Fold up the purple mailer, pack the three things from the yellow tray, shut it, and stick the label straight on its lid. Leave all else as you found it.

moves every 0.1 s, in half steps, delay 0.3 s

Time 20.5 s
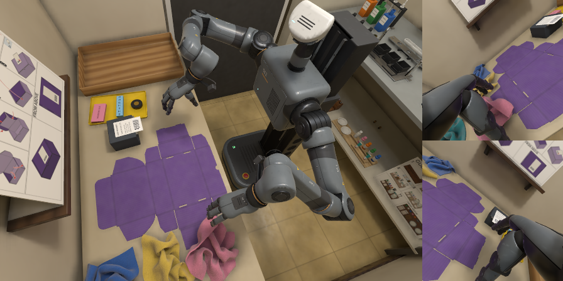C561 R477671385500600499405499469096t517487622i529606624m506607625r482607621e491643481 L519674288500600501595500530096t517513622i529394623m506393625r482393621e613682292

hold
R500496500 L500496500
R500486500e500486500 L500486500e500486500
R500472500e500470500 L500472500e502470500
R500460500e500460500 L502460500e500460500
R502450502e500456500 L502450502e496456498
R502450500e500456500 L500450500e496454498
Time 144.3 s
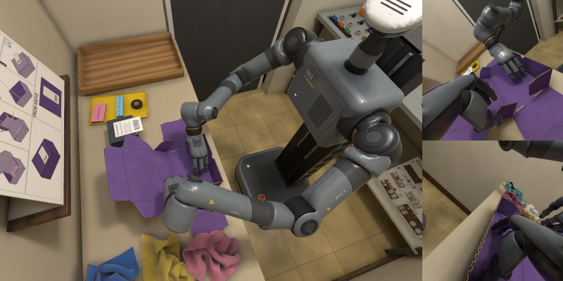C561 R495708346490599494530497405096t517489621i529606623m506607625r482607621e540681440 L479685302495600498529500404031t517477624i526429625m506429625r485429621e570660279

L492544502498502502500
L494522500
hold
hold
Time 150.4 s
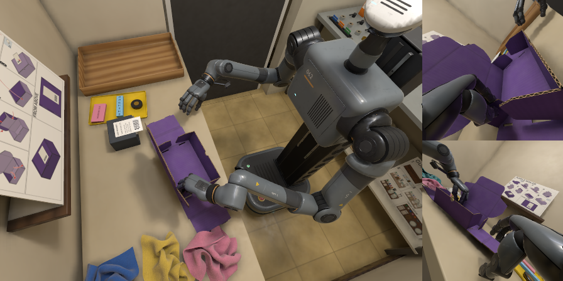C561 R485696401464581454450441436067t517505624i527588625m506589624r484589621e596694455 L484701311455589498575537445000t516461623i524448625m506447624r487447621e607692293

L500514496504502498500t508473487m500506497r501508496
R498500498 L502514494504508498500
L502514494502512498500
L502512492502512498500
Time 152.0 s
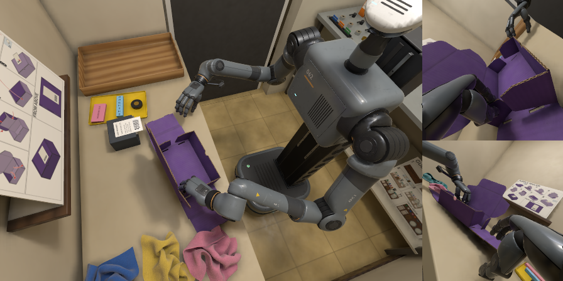C561 R479697400470579447460439432067t517505624i527588625m506589624r484589621e588693457 L485701310455589505566537435000t517461622i524448625m506447624r487447621e607688286

R450508489492468502500
R448508490492468502500
R448510488494468502500
R452508485494470502500
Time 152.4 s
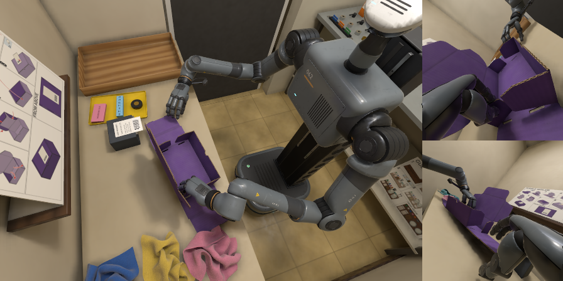C561 R468699397484575436480434427067t517505624i527588625m506589624r484589621e567689457 L485701310455589505566537435000t517461622i524448625m506447624r487447621e607688286

R471504479498482500500
R489502472 Lt507474488i498523488m500505498
R497504468
R499498468 L498510498502500496500
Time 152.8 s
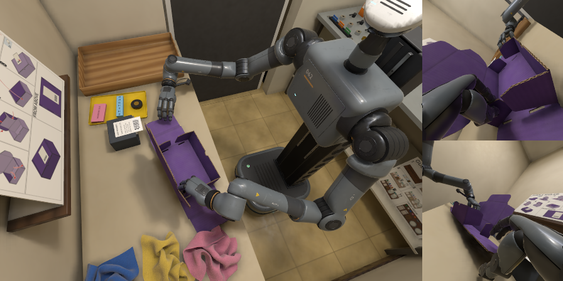C561 R458700394498571430499430429067t517505624i527588625m506589624r484589621e545681451 L485701310455589505567537435000t517461622i524448625m506447624r487447621e607688286

R501480476500502500500 L490506500500500484500
R502460486502506500500 L484500500497500474500
R506454484504512500500 L482498501495502470500
R511456476504516500500 L484496500495502472500
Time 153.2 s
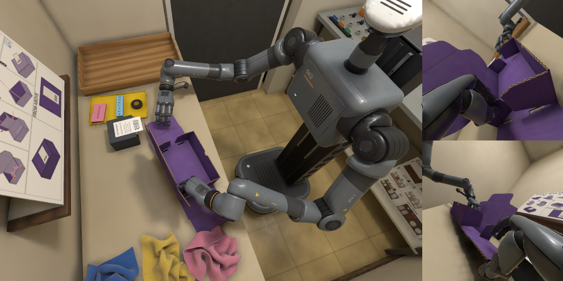C561 R458699388499572431499431428067t517505624i527588625m506589624r484589621e542680447 L485701310457590505567535435000t517460622i524448625m506447624r487447621e606688286

R515458472504518500500 L490498500497500482500
R517458467506522498500
R519462465508528498500
R521466467508532498500
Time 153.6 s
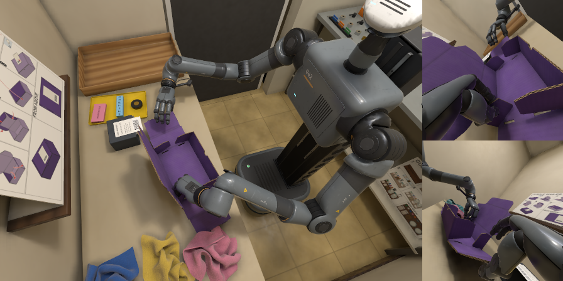C561 R460689384492574433492433427068t517504623i527588625m506589624r484589621e547683449 L482700310476597501572519433000t518461623i524447625m506448624r487450620e595683283

R519472469508532498500
R515478472508530498500
R509488482506520500500t501501500
Lt506474488i498525487r500504498
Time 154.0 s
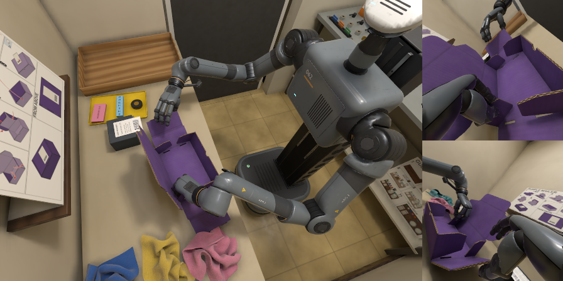C561 R464681377480578441474437426068t516504623i527588625m506589624r484589621e555687452 L482700310477597501572518433000t518461623i524447625m506448624r487449620e593682283

hold
R498502500t501501500
hold
hold
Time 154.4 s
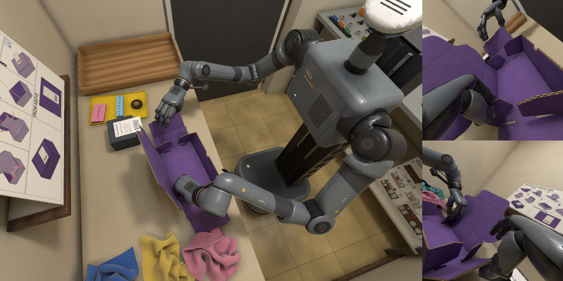C561 R465678374474580446465440428068t517504623i527588625m506589624r484589621e559688452 L482700310477597501572518433000t517461623i524447625m506448624r487449620e593682283

R514492484498502500500
R525486469498504500500
R529484463498506502500
R529486461496506502500
R529488459496508502500t501501501
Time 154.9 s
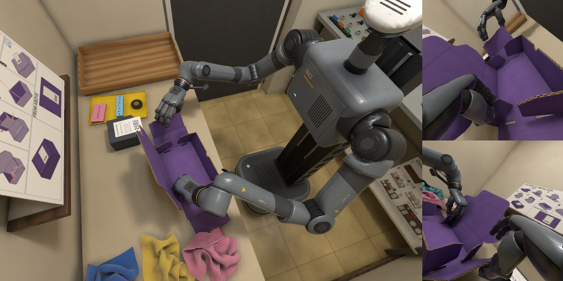C561 R466678373473580446465439429068t517505623i527588625m506589624r484589621e559689452 L482700310477597501572518433000t517461623i524447625m506448624r487449620e593682283

R527490459494510504500
R527500457494512502500 L500502500500500500500
R527510455498516502500
R525514453500522502500e543520451 L502506502498500504500
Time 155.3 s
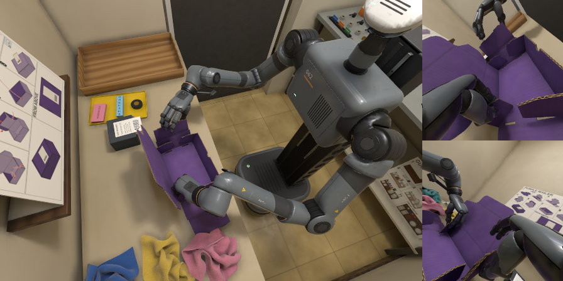C561 R472674365469578445462437432068t517505624i527588625m506589624r484589621e563692448 L482700310477597501572518433000t517461623i524447625m506447624r487449620e593682283

R523516455504526498500e537516453 L506508504496500510500t505474488
R509514474512524490500t502502500e503504474 L508508506494500512500
R494514494519520481500t503503500e466492499 L506510506494500510500
R484516506523520479500t504503500e448486506 L502508506496500506500
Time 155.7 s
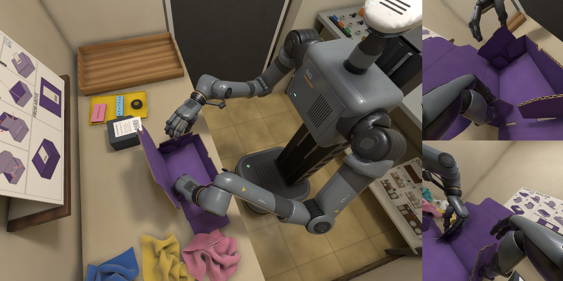C561 R477675356461576448455435439069t516504624i527588625m506589624r484589621e572696439 L482700310476597500572518433000t517461622i524447625m506447624r487448620e594682283

R482518509525520479500
R486518504528520483500
R488518502530520485500 L498506502502500500500
R488520504532520485500
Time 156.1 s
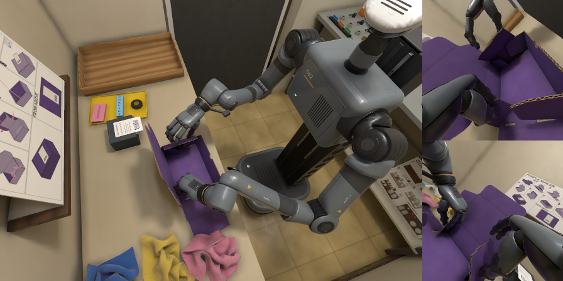C561 R478678354463586465438449440067t516506624i527588625m506589624r484589621e567695436 L483700310469595496570520432000t517461622i524447625m506447624r487448621e598684284

R486520506530518485500t501499499
R490514504520510491500
Rt499499500i500498500
hold
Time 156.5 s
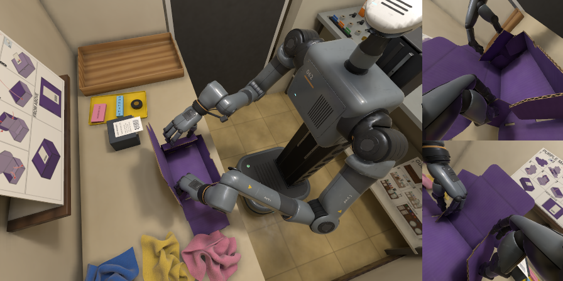C561 R476681355470595489425469442067t518506624i528590624m506589624r484589621e558693430 L483700310468595496570521432000t517461622i524447625m506447624r487448621e598684284

hold
R526504507504504502500t499498500i500500501m500502500r500502500 L502510504500500502500
R556504514506508504500i500501501 L506514506496500506500
R569504516506510506500t499496500i500503500m500503500r500503500 L508518508496500508500
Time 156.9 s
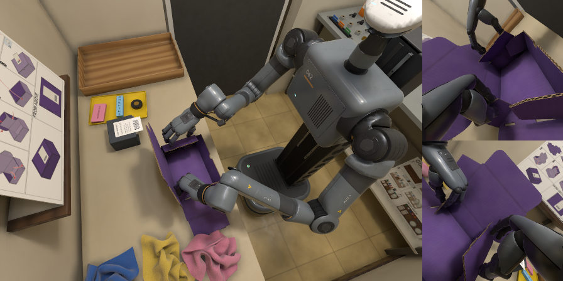C561 R475683356473596498421477443068t518505624i527589624m506589624r484589621e555691428 L483700310468595496570521432000t517461622i524447625m506447624r487448621e598684284

R565504516506508508500i500502500 L508520508496500508500
R548510513500506512500t500497500i500503500m500503500r500503500 L508522508496500506500
R532514511492504516500t500497500i500502500m500503500r500503500 L506524510498500504500
R524516509489502518500i500502500m500503500r500503500
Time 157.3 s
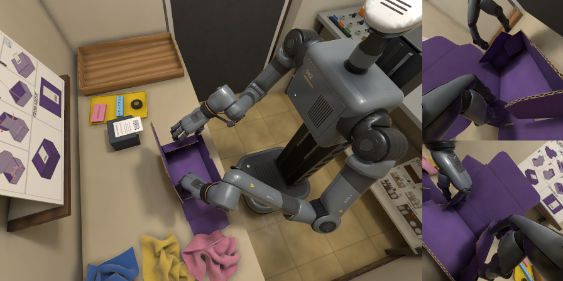C561 R485683359470595502419476447072t517503624i528592625m506591625r483591621e561694430 L484701311464593493569522431000t517461622i524447625m506447624r487448621e601686284

R522516509489502518500t500497500i500502500m500503500r500503500 L504522506500502498500t505472486i498521490m500507495r500504498
R516516506487502520500
R508518502485502524500t500498500i500501500m500502500r500502500
R504520500485500526500r500502500
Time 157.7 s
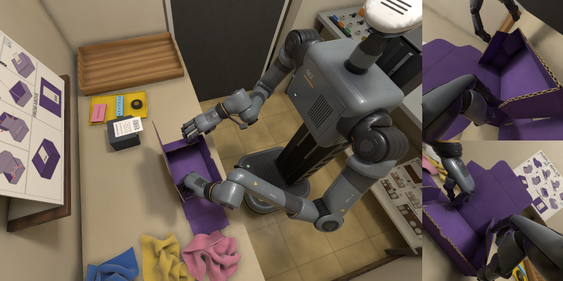C561 R493685362459591500420463452080t517499624i528596625m506595625r483595621e573697438 L485702312459591491568524431000t516460622i524447625m506447624r487447621e604687285

R502520500485500526500t500502500i500497500m500499500r500499500
R496514496487496520500t500506501i500496501m500498500
R486508492490492516500t501513501i499492501m500496500r500495500
R482506493492490512500t501522501i499487502m500493500
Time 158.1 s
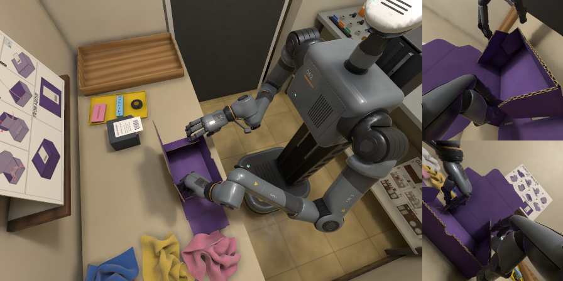C561 R495687362443581491428445458086t516496623i528600624m506597625r483597621e585697446 L485702312458590491568524431000t516460622i524447625m506446624r487447621e604687285

R482506495492490512500t502532498i499482501m500490500r500495500e496496516
R480506495490490512500t501524498i499486501m500493500e498496512
R482508495492490510500t501518495i499484498m500489499r500496500
R488506494496492506500t501510496i499487497m500488499r501491500
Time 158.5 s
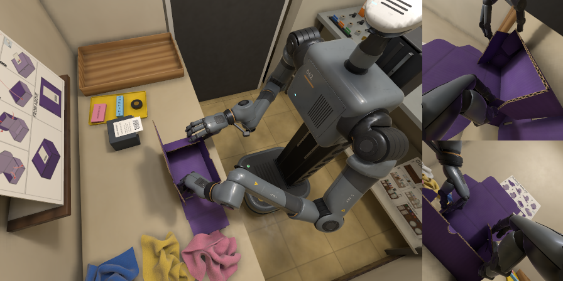C561 R493688361432571481439431461062t517512625i527590626m506591625r483593621e589696450 L485702312458590491568524431000t516460622i524447625m506446624r487447621e604687285

Rt502506498i499489498m500488499r501487500
Rt501497500i500496499m500495500r501485500
Rt501495501i500499500
R494506498502498498500m500501501
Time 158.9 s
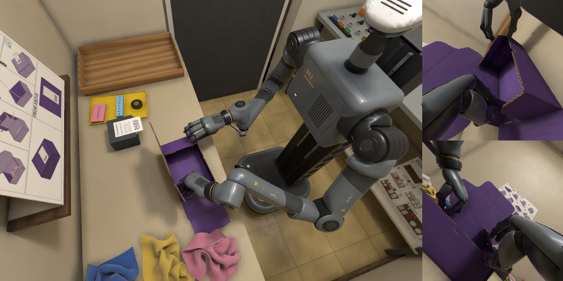C561 R490689360429565474446426461033t517529622i526577625m506579624r484587621e590695451 L485702312458590491568524431000t516460622i524447625m506446624r487447621e604687285

R488506498508490490500t500492502i500504501m500505501r500502500
R480508499513482482500i500501500m500502500
R476508499517478477500t499488501i501506500m500507500r499509500
R478510499519478475500t499484500i501511500m500511500r499513500
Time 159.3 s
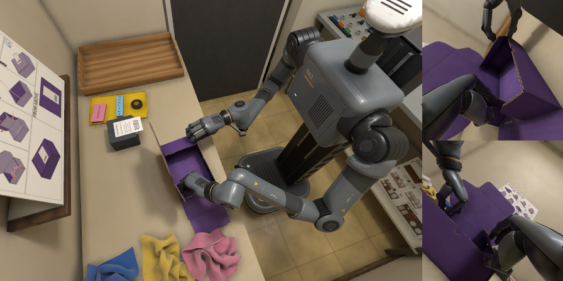C561 R490689360429565474446426460033t518525622i526575624m506574624r485573621e589695452 L485702312458590491568524431000t516460622i524447625m506446624r487447621e604687285

R482512497519484477500t499481499i501515500m500513500r499514500
R488510494517490479500t500485498i501513499
R492508492517494479500t500490499i501508499
R492508492517494479500t500497499
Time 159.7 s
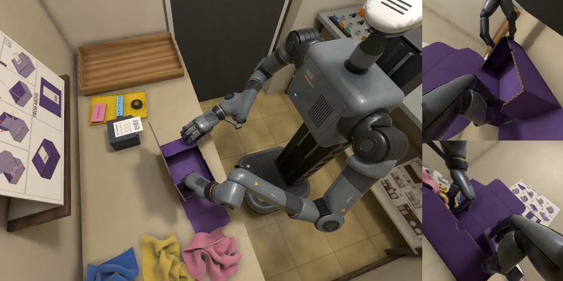C561 R487690359446580473443442442061t517508624i527586625m506585625r484585622e566686464 L485702312458590491568524431000t515460622i524447625m506446624r487447621e604687285

R492510494515496482500t500504501i500500501
R492510496514498484500t500506501i500497501
R492510496513500482500i500496501
R492510498511500482500t500499500i500499500m500503500r500503500
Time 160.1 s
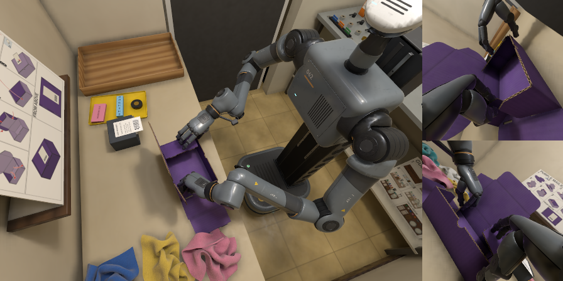C561 R486692358458589480440456433081t517496623i528597624m506591624r483591621e556681464 L485702312458590491568524431000t515460622i524447625m506446624r487446621e604687285

R492506502510498484500t500498500i500499500m500504501
R494500508508496486500t500497500i500501500m500506501r500504500
R494498510508494488500t500497500i500502500m500506501r500504500
R494500510508494488500m500505500
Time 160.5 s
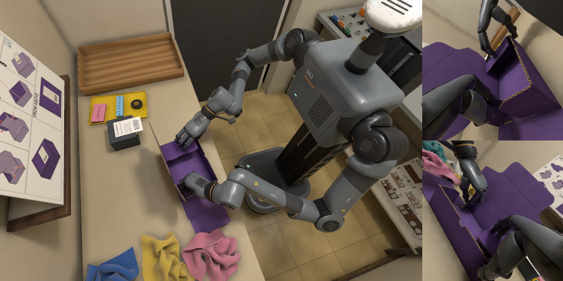C561 R486694358470595488436470429075t517501624i528594625m506591624r483592621e548677462 L485702312458590491568524431000t515460622i524447625m506446624r487446621e604687285

R494498512508486488500e476466515
R492498516508476488500
R492496516508472488500m500499501
R494496516508472488500m500497501
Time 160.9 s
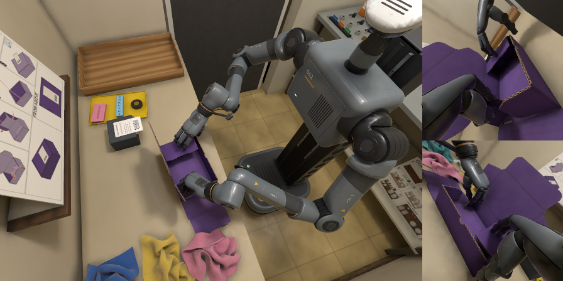C561 R486693359479597492437480425084t517497623i528596625m506599624r483596622e544673463 L485702312458590491568524431000t515460622i524447625m506446624r487446621e604687285

R494498510506472490500i500499500m500495501
R490500506504474492500m500493501
R488502504502476494500m500493501
R488502504504476494500m500493500
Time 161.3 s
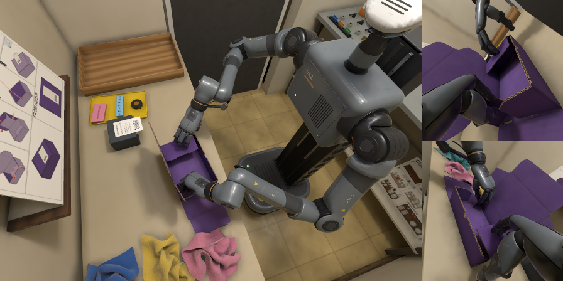C561 R486692363488599495453490413086t517497623i528597625m506603624r483597622e539664467 L485702312458590491568524431000t515460622i524447625m506446624r487447621e604687285

R488502504504474494500
R488504502502474494500m500494500
R484506500500470494500
R482506499496466494500m500496501
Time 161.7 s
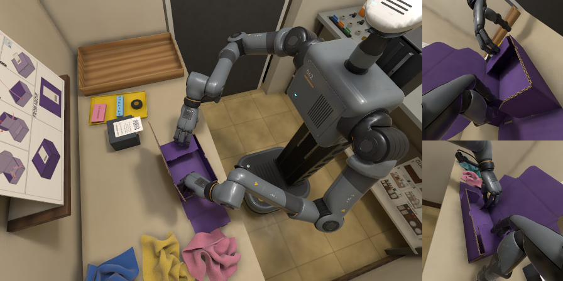C561 R484691364493600495471493405084t517497623i528596625m506599625r483597622e535659467 L485702312458590491568524431000t515460622i524447625m506446624r487447621e604687285

R480508499494466494500
R480510497494466496500t500501500i500499500m500498500r500499500
R484510494494472496500t500502500i500498500m500500501r500497500
R486510492492482496500t500503500i500497500m500499500r500499500
